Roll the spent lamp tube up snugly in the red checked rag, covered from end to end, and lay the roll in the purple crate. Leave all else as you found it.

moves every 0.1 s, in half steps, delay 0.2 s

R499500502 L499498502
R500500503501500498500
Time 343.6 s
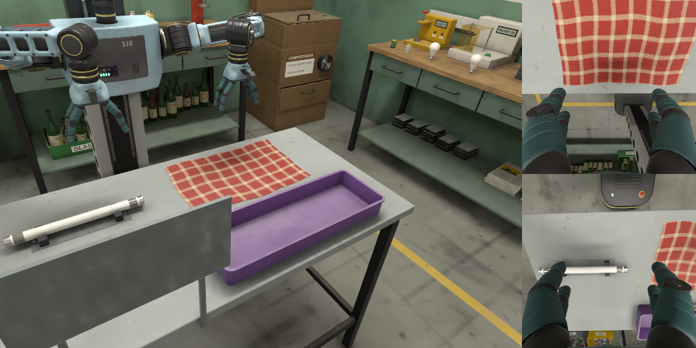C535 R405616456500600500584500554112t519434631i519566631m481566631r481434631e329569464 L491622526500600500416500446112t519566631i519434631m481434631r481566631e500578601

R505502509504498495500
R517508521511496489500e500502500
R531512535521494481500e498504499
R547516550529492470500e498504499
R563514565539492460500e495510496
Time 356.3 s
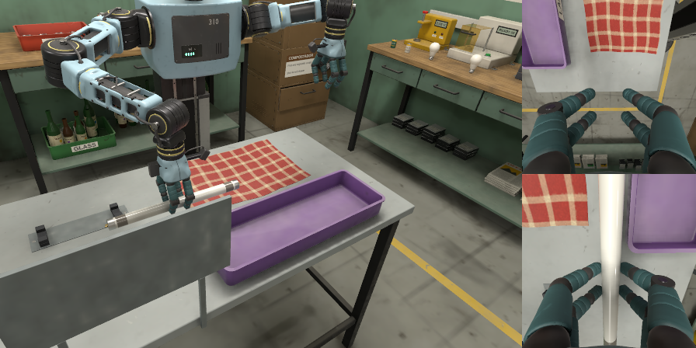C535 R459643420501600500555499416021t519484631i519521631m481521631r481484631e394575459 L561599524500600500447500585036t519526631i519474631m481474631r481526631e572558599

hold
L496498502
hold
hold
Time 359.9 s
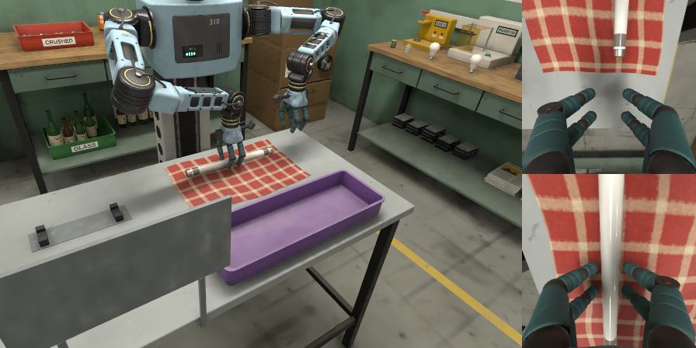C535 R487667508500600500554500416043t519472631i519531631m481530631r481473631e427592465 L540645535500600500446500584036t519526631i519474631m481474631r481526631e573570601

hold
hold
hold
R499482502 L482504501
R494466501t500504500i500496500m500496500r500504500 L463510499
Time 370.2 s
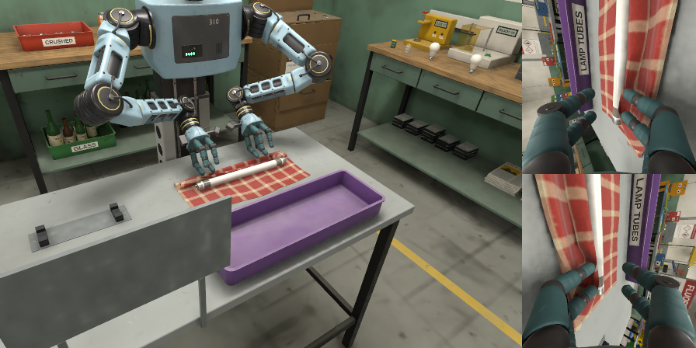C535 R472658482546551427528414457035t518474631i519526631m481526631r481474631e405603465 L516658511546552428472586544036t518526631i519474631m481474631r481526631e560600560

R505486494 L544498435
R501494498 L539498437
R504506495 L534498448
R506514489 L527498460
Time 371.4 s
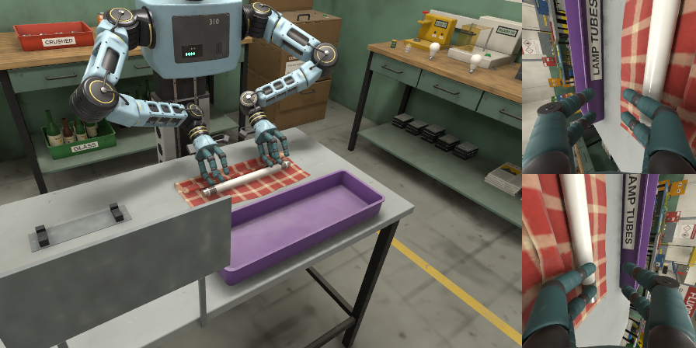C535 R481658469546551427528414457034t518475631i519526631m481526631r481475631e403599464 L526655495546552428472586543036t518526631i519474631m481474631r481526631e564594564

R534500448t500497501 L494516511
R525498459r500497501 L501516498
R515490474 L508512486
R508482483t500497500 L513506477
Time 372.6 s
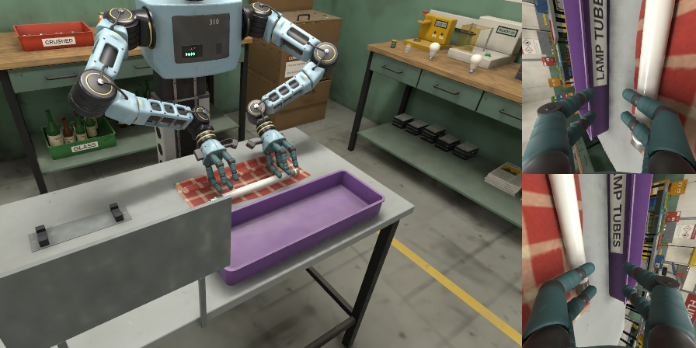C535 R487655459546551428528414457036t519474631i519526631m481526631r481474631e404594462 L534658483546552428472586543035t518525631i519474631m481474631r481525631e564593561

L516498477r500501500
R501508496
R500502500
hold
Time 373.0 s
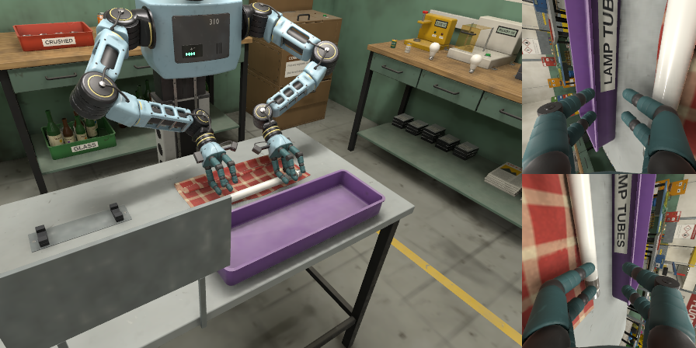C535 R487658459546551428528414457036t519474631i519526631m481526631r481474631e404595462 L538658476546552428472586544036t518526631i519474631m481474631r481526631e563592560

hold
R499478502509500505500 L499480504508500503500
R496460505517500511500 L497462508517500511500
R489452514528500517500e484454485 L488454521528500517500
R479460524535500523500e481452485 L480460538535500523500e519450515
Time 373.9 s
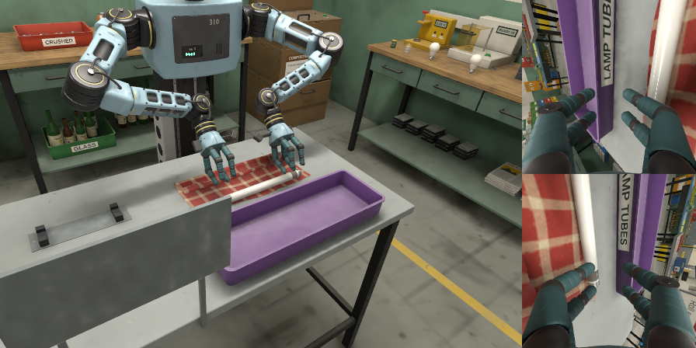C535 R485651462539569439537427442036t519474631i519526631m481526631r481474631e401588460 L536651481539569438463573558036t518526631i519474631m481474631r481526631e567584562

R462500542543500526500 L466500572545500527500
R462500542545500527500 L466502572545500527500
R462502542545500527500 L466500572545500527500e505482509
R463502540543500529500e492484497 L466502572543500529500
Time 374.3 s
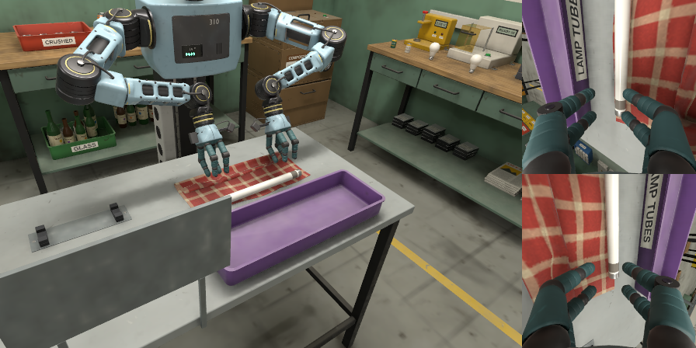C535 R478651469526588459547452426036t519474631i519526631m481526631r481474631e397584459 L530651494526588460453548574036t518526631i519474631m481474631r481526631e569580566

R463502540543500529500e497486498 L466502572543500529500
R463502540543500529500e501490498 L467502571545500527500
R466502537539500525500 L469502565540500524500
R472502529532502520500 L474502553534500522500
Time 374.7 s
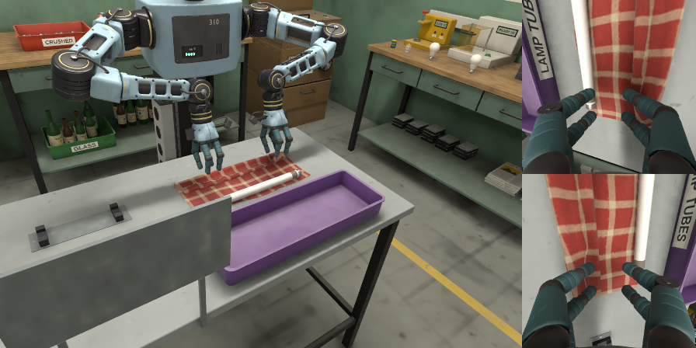C535 R473652475513597479552475419036t519474631i519526631m481526631r481474631e396582459 L525652504513597479448525582036t518526631i519474631m481474631r481526631e570578568

R481500521523502513500 L482502536
R490500513512500507500 L490500520512498507500
hold
hold
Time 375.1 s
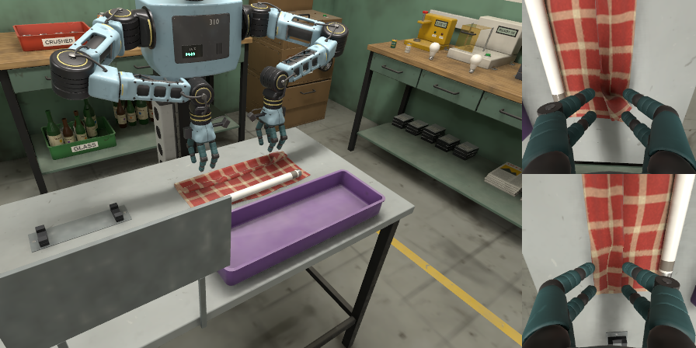C535 R468652481501600498554497416036t519474631i519526631m481526631r481474631e396581459 L520652514501600497447503584036t518526631i519474631m481474631r481526631e570578569

hold
R505512491497500498500 L501512488497500498500
R510526480491500495500 L501526476492500494500
R519542466486500492500 L504542460486500492500
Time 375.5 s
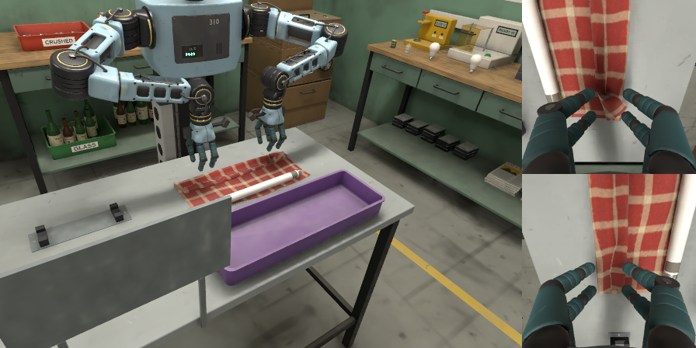C535 R467652481500600500554500416036t519474631i519526631m481526631r481474631e396582459 L520652515500600500446500584036t518526631i519474631m481474631r481526631e570578569

R524550460483500489500 L506550451485500490500
R521552463483500489500 L504552452485502490500
R517550472486500492500 L504550462486502492500
R508546483 L500546477
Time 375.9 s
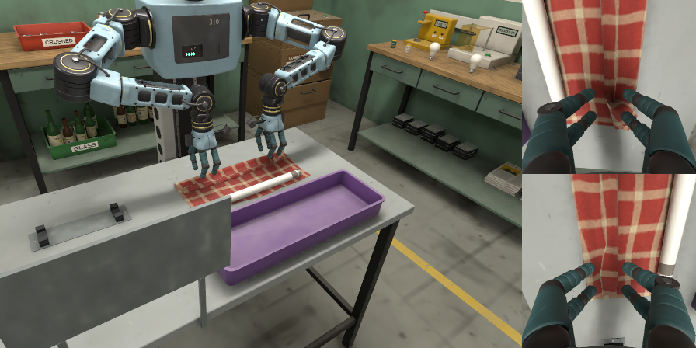C535 R470658477504600494554493416036t519474631i519526631m481526631r481474631e397584459 L521658509504600495446507584036t518526631i519474631m481474631r481526631e569581565

R502540494495500496500 L499540492494500498500
R495526506 L493528505
R489514517e497502500 L488516516
R483504525 L483506525
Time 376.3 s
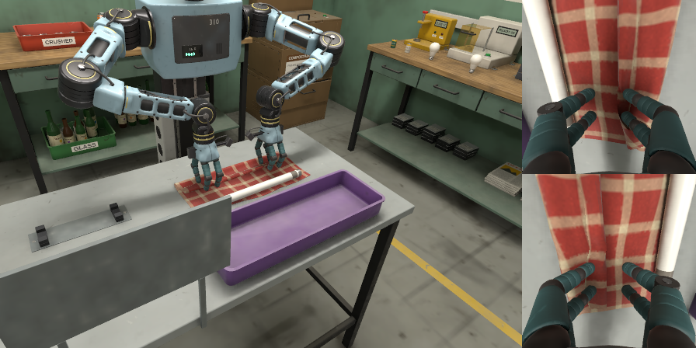C535 R472666473507599488554486417036t519474631i519526631m481526631r481474631e398588460 L521666504507599489447513584036t518526631i519474631m481474631r481526631e566585562

R479502530 L481500528e503498505
R479502530r500500501 L479500530
R481502528 L481500528
R484502520 L487500520
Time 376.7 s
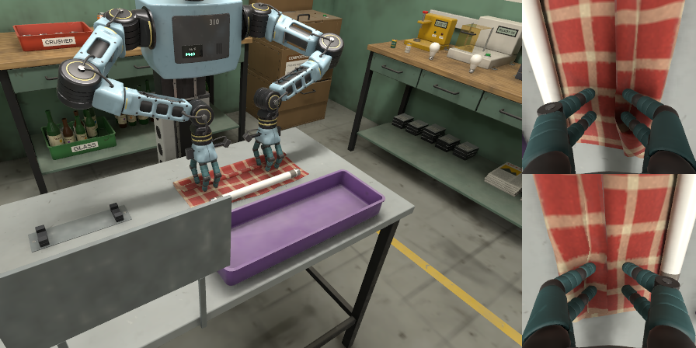C535 R470667476508599488553486417034t519475631i519526631m481526631r481474630e397588460 L519667507507599489447514584036t518525631i519474631m481474631r481525631e567586563

Lr500501501
R495502506t500497501r500498501 Lt501501500
Rr500497501
hold
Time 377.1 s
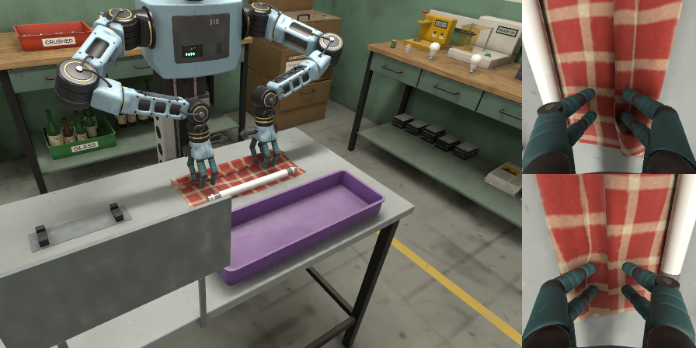C535 R468667479508599488553486417034t519475631i519526631m481526631r481476631e396588460 L517667510507599488447514583036t518525631i519474631m481474631r481525631e567586563

Rr500496501 Lt500501500r500502500
R499500502503500502500t500497500 L500498500503500502500
R500496500511500509500t500496500r500496501 L501494498511500506500
R503494492519500512500r500496500 L505492494517500511500t500501501r500502500
R510496485522500515500r500496500 L507496488520500513500r500501500
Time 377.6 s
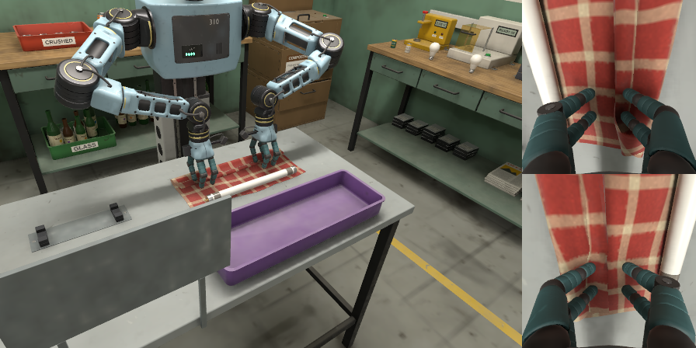C535 R468667479507599489553487416035t519474631i519526631m481526631r481475631e396588460 L517667510507599490447512584036t519526631i519474631m481474631r481526631e567586563

R512502481519500512500t500501500r500499500 L507502488520500513500t500499500r500499500
R509510489515500510500t500502500r500502500 L505512491515500510500r500499500
R504514495 L501514496509500507500
R500512500i500498500m500498500 L500512500
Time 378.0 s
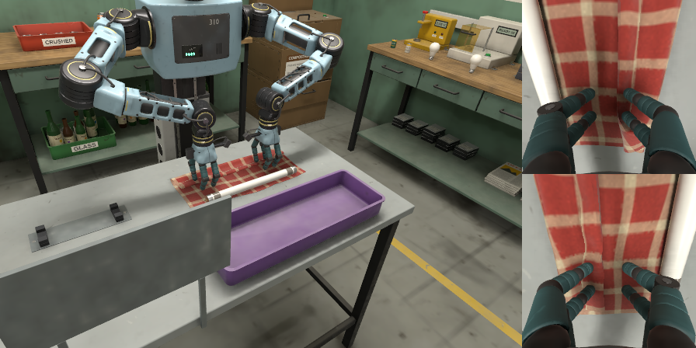C535 R469667477499600500554500416037t519472631i519526631m481526631r481472632e399587460 L518667509500600501446499584037t519526631i519474631m481474631r481527631e566585562

Ri500499500 Lt500503500i500498500m500498500r500502500
R496508505t500499500i500501500m500501500r500500499 L498506506500500500500m500497500r500503500
R495508506t500496500i500505500m500504500r500497499 L497506508t500505500i500494500m500494500r500506500
R494508508i500506500m500505500r500496500 L497504508i500494500m500494500r500506500
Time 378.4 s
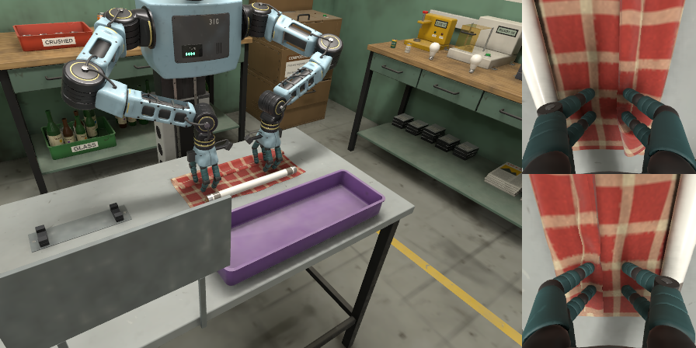C535 R469668476498600503554503416035t519473631i519525631m481526631r481473632e400588460 L518669508498600503446496584037t519527631i519473631m481473631r481526631e565586561

R494506511t500493500i500509500m500508500r500493500 L495504509t499506500i500491500m500491500r500509500
R494506511500500500500t500493500i500509500m500508500r500492500 L495504509t499506500i500492500m500491500r500508500
R494506508t500491500i500511500m500510500r500490500 L495504509498500499500t499508500i500490501m500489501r500509500
R495506506t500493500i500511501m500509501r500491500 L497504508t500507500i500491501m500490501r500507500
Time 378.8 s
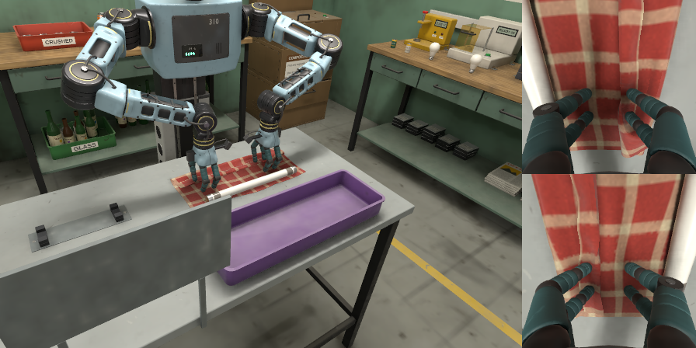C535 R469668478498600502554503416045t519469631i519530630m481530631r481470631e400588460 L517669509498600503446496584047t519532631i519468631m481469630r481533631e566586561

R495506506t500492500i500513501m500511501r500490500 L497504508t500508499i500489500m500489500r500508499
R495506506500500500500t500493500i500512501m500511501r500492500 L497504508t500506500i500490500m500490500
R495506506t500492500i500514500m500513500r500492500 L497504508t500505500i500489499m500489499r500507499
R495506506r500499500 L495504506t500500501m500492500r500501501
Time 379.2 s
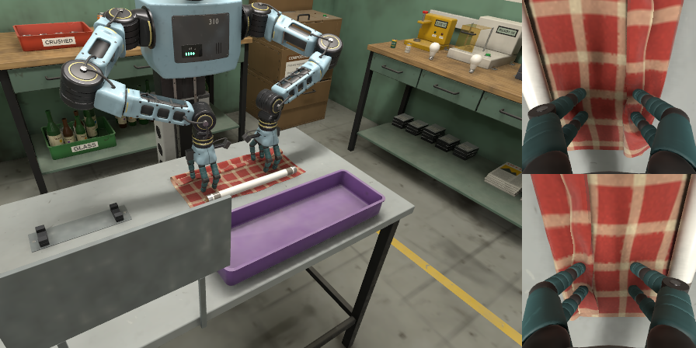C535 R468668479499600502554502416064t518459631i519539631m481539631r481459631e399588460 L516669511498600502446498584067t518542631i519459631m481459631r481542630e566587562

R495506506m500509499r500502500 Lr500498501
Rt500505500i500493500m500493500r500508500 Lt500496500i500505501m500506501r500492501
Rt500515499i500478498m500477498r500519498 Lt500491499i500518500m500517500r500484499
Rt500523497i500464494m500464494r500531494 Lt500485498i500528498m500528498r500475497
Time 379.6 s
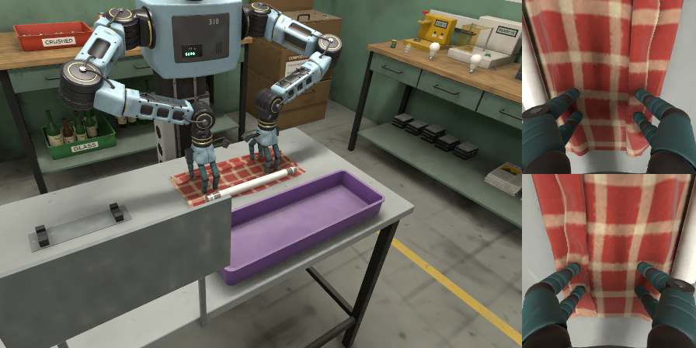C535 R468669480499600502554502416076t518454631i519546631m481546631r481458631e399589460 L516669511498600502446498584073t518542631i519452630m481453631r481543631e566587562

Rt500522497i500465493m500466493r500530494 L499504504t500485498i500527496m500527496r500476496
Rt500516497i500478495m500479495r500519495 Lt500488499i500518497m500519497r500485497
Rt500509499i500492499m500492499r500507499 Lt500492500i500508499m500509499r500493499
Rt500504501i500501502m500500502r500499502 Li500502501m500502501r500498501
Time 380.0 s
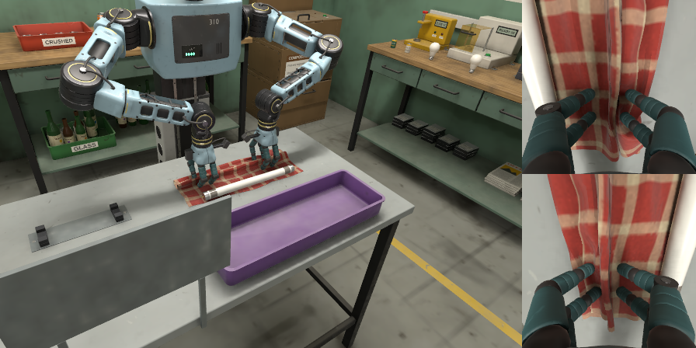C535 R467669480499600502554503416022t519476628i519514626m481514626r481485627e398589460 L516669511498600502446497584034t518527629i519477629m481477629r481521629e566587562

Ri500503503m500503503r500497503 Lt500496500
Rt500500502i500503503m500503503r500497503 Li500499501m500499501r500501501
Ri500504503m500504503r500496503 Lt500499501i500498501m500499501r500501501
Lm500498501r500502501
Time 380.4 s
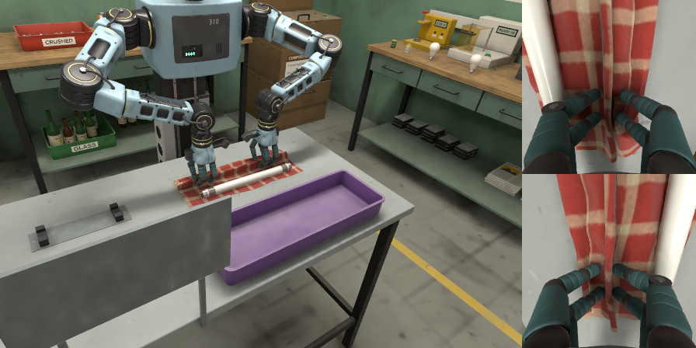C535 R467669480499600503554503416015t518482629i519513628m481513628r481486628e398589460 L516669512498600502446497584023t518521629i519481629m481481629r481517629e566587562

Rt500499501 Li500498501
Rt500499501i500502501m500502501r500497501 Lm500498501r500502501
Ri500502501
Rt500499501i500503501m500502501r500496501 Li500499501r500502501
Lm500498501
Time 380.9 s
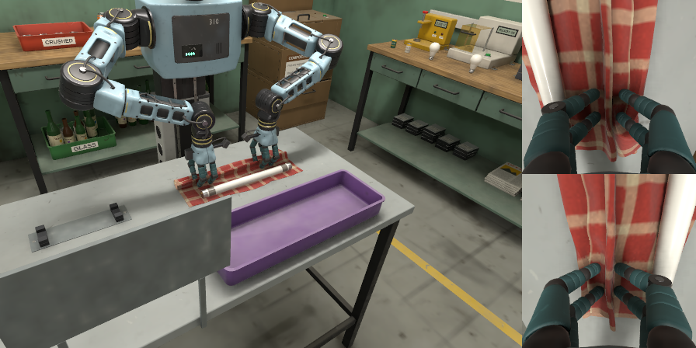C535 R467669480499600502554503416017t518482630i519515630m481515630r481485629e398589460 L516669512498600502446497584025t518521630i519480630m481481630r481518630e566587562

R499502502t500498501m500503501 L499500502t500501501i500499501
R499488502t500495501i500506501m500507501r500494501 L499486502498500499500t500502501i500497501m500497501r500503501
R499474502498500499500t500489501i500513501m500513501r500488501 L499468502t500504501i500495501m500495501r500505501e504482501
R499456502497500498500t500486501i500516501m500516501r500485501 L499448502497500498500t500505500i500495500m500495500r500506501e508472503
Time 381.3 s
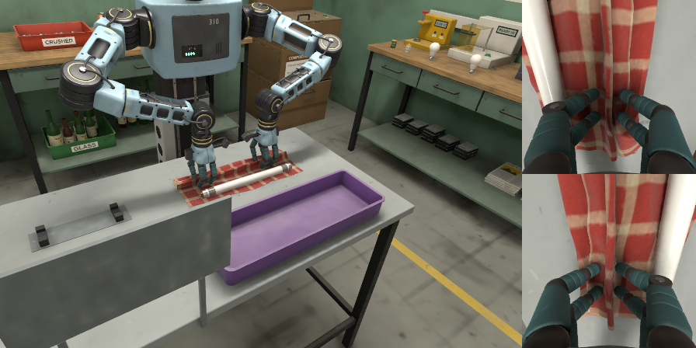C535 R467669480499600502554503416018t518482630i519516630m481515630r481483630e398589460 L516669512498600502446497584025t518521630i519480631m481480630r481519630e566587562

R499446502 L502434504m500496500e511466509
R500442503496500499500 L513432506497500498500e513462516
R506442502 L532438508r500502500e520466533
R525450504 L563450514e524470554
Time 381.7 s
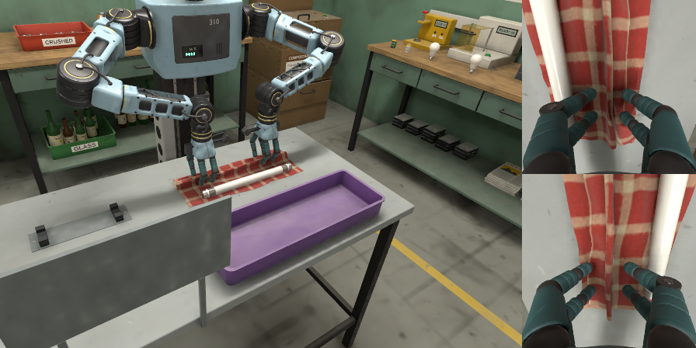C535 R467663480500600502554501416044t518469631i519530631m481529631r481470631e397586460 L516662512499600501446499584034t518525631i519475631m481475631r481524631e567583563

R548462507498500499500 L589462519e524474570
R575476511 L608470524e524472583
R597488513 L617474526e519480586
R608494514 L615476525e514484582
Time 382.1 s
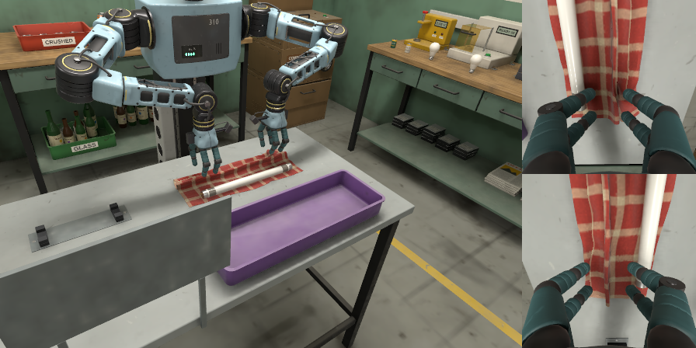C535 R470655480500600500554500416049t518467631i519533631m481532631r481468631e399583459 L524653513499600500447500584036t518526631i519474631m481474631r481526631e571578571

R614498513 L608476524e508484570
R611498514 L589480519
R604498513e601502526 L567484515
R585498511 L538490510
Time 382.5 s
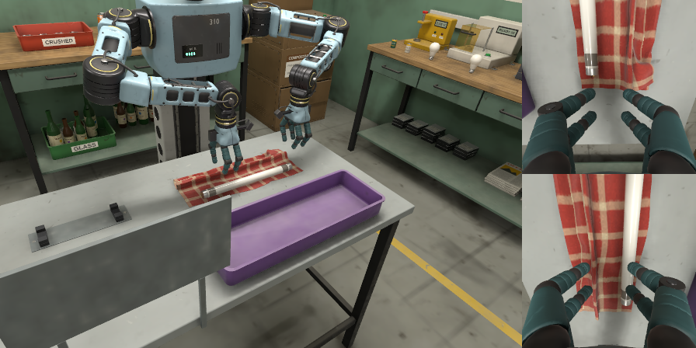C535 R487653482499600500554500416049t518467631i519533631m481532631r481468631e415584460 L543649517499600500447499585036t518526631i519474631m481474631r481526631e573575584

R564498509
R538498504
hold
hold
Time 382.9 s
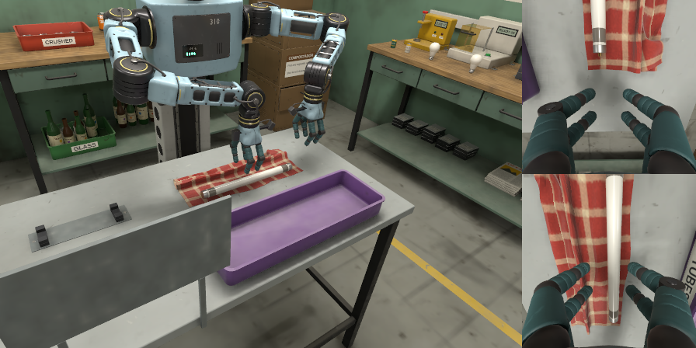C535 R503653484499600500554500416049t518467631i519533631m481532631r481468631e431585464 L552647519499600500447499584036t518526631i519474631m481474631r481526631e574573590

R499500502
hold
hold
hold
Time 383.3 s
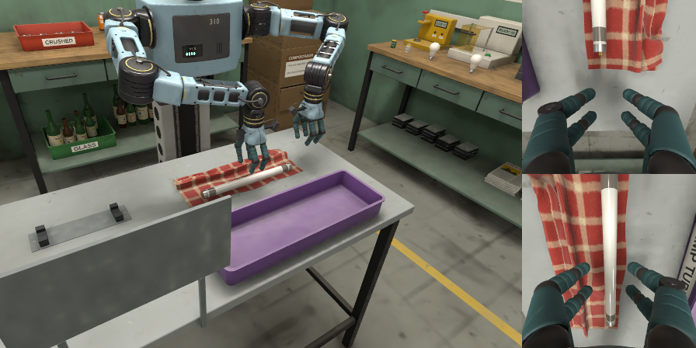C535 R505653484500600500554500416049t518467631i519533631m481532631r481468631e432585464 L552647519499600500446500584036t518526631i519474631m481474631r481526631e574573590

hold
R496500499
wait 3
R494516498
R491534495
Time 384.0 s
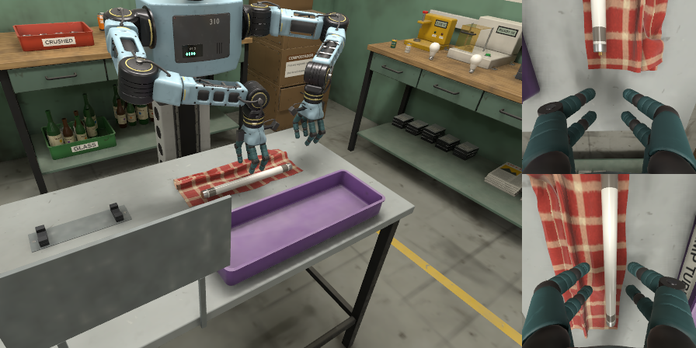C535 R505653484500600500554500416049t518467631i519533631m481532631r481468631e432585464 L552647519499600500446500584036t518526631i519474631m481474631r481526631e574573589

R489550494
R489558494t500505500i500495500m500495500r500505500
R492558497
R496554499t500505500i500495500m500495500
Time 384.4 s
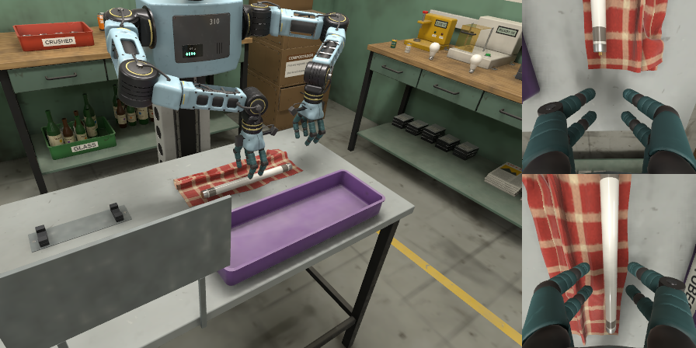C535 R504659483500600500554500416049t518467631i519533631m481532631r481468631e431587465 L552647519499600500446500584036t518526631i519474631m481474631r481526631e574573589

R497536500t500506500i500495500m500494500r500505500
Rt500506500i500495500m500494500r500505500
R497506500t500506500i500494500m500494500r500505500
Rt500506500i500494500m500494500r500505500
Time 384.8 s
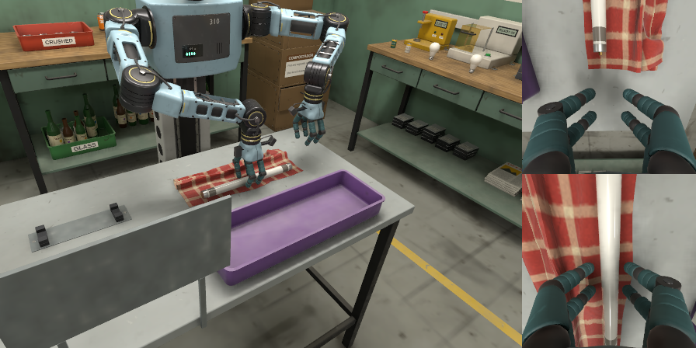C535 R503667482500600500554500416037t518474631i519527631m481526631r481473631e431591466 L552647519499600500446500584036t518526631i519474631m481474631r481526631e574573589

Rt500506500i500494500m500494500r500505500
Rt500506500i500494500m500494500r500505500
Rt500501500i500494500m500499500r500505500
Ri500499499r500505500
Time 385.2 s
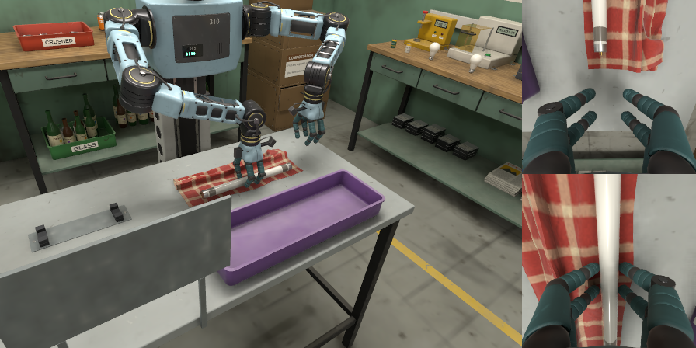C535 R503667482500600500554500416024t518480632i519521631m481520632r481479631e431591466 L552647519499600500446500584036t518526631i519474631m481474631r481526631e574573589

Rt500505498i500493497m500492497r500505498
Rt500510496i500487495m500486495r500511496
Rt500513495i500481493m500480493r500515494
Rm500482493
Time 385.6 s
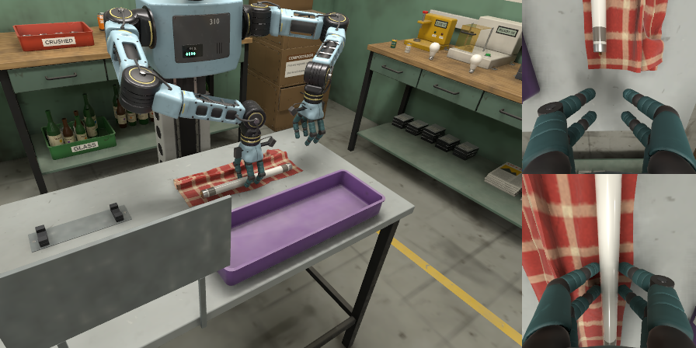C535 R503667482500600500554500416022t518481631i519520631m481519631r481481631e431592466 L552647519499600500446500584036t518526631i519474631m481474631r481526631e574573589

hold
Rr500515494
R497488500
R497468500
R496442499e494470488
R490420497e488458483
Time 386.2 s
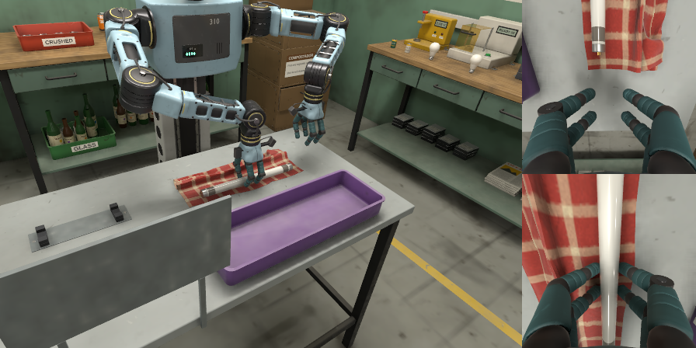C535 R503667482500600500554500416021t519482631i519519631m481519631r481481631e431591466 L552647519499600500446500584036t518526631i519474631m481474631r481526631e574573589

R470414486
R438426472
R409450454
R385474442
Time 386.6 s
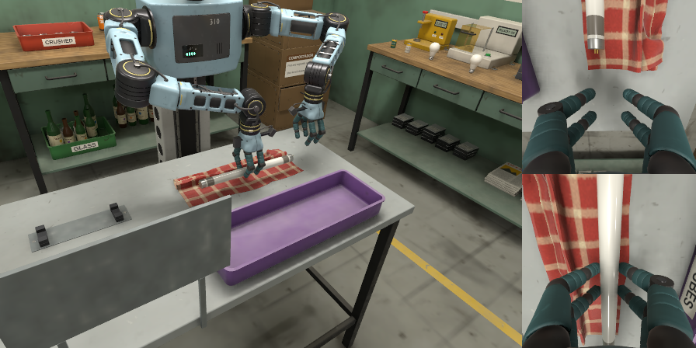C535 R501655481501600499554499416021t519482631i519519631m481519631r481481631e426584462 L552647519499600500446499584036t518526631i519474631m481474631r481526631e574573590

R374490437
R368498435e371482490
R367502433e370478500
R367502433500498503500
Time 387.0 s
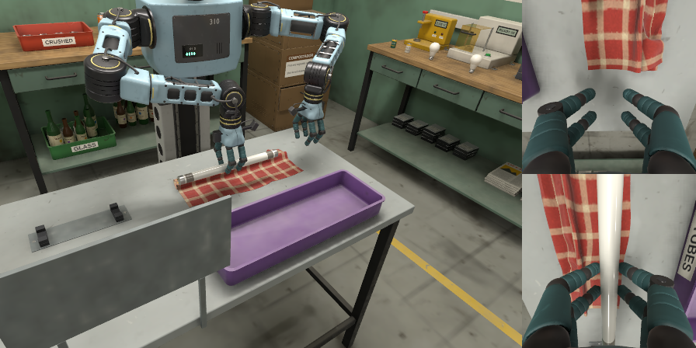C535 R486650473501600499554499416021t519482631i519519631m481519631r481481631e412582459 L552647519499600500446499584036t518526631i519474631m481474631r481526631e574573590

R367502433
R367504433
R367504433
R367504433
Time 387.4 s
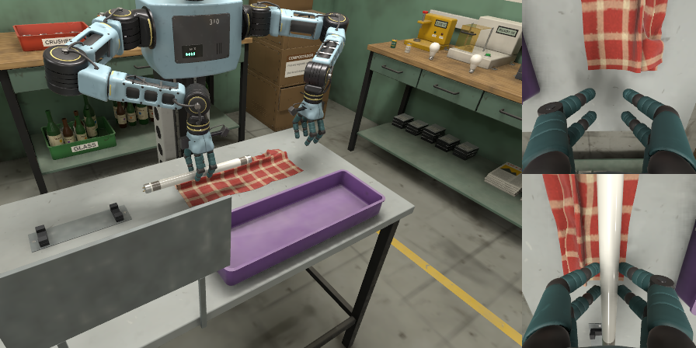C535 R463651461501600500555499416021t519482631i519519631m481519631r481481631e385578461 L552647519499600500446500584036t518526631i519474631m481474631r481526631e574573590

R367502433
R368502435
R368502435
R368502435
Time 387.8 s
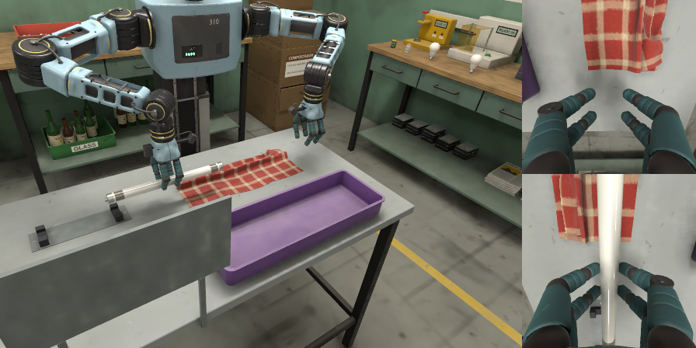C535 R444651452501600500555500416021t519482631i519519631m481519631r481481631e371577467 L551647519499600500446500584036t518526631i519474631m481474631r481526631e574573590

R367502436
R368502435
R370500436
R374500437
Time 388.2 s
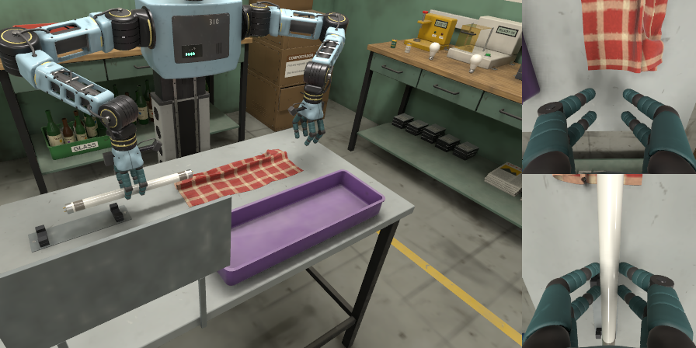C535 R420652439500600500555500416021t519482631i519519631m481519631r481481631e356574478 L551647519499600500446500584036t518526631i519474631m481474631r481526631e574573589

R386500444
R406500454
R435500469
R464498484
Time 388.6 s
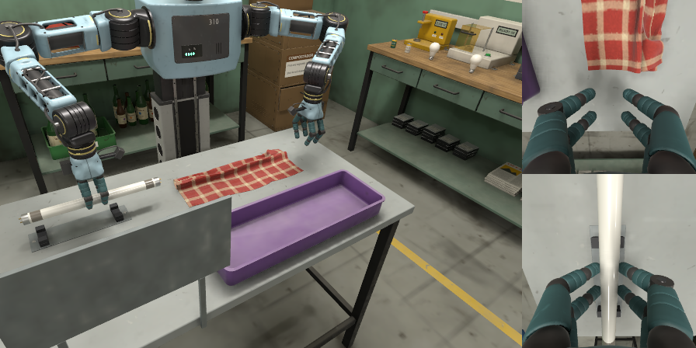C535 R401652429500600500555500416021t519482631i519519631m481519631r481481631e352573483 L551647519499600500446500584036t518526631i519474631m481474631r481526631e574573589

hold
R496498499
hold
hold
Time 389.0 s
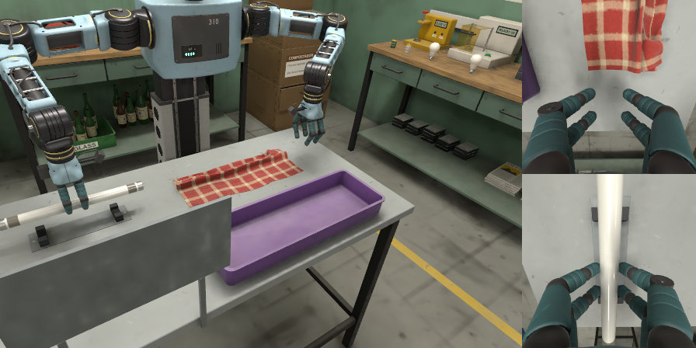C535 R395652426500600500555500416021t519482631i519519631m481519631r481481631e351573484 L551647519500600500446500584036t518526631i519474631m481474631r481526631e574573589

R500516503
R502534501500498500500
R502548501
R503550500
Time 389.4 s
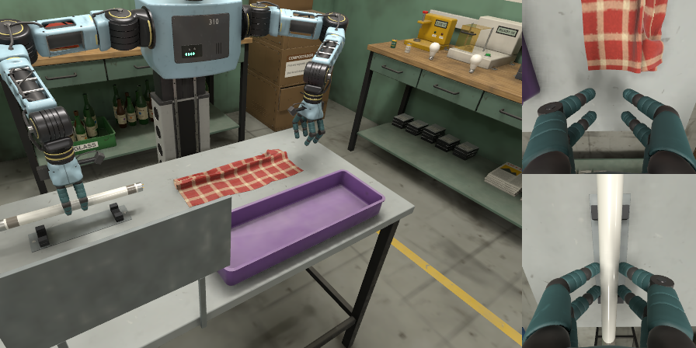C535 R394654426500600500555500416021t519482631i519519631m481519631r481481631e351573484 L551647519500600500446500584036t518526631i519474631m481474631r481526631e574573589

R502548501
R500542503t500508498i500487496m500487496r500512496
R499528502t500503500i500495499m500495499r500504499
Rt500499500i500501500m500501500r500499500
